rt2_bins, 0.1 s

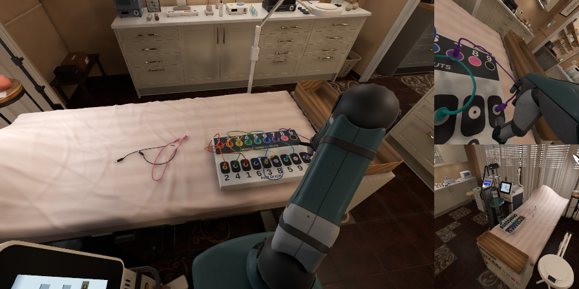R 477 -391 78, 1 -1 -100, 71 -70 1, 40, tips 16 12 111, 15 91 111, 6 43 75. Base. Head -12 49. Camera 16 156 798, 64 -14 -75, -21 -98 0

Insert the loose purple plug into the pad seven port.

0 128 128 128 128 128 128 152 128 128 128 128 126 129 128 128 128 128 128 128 128 128
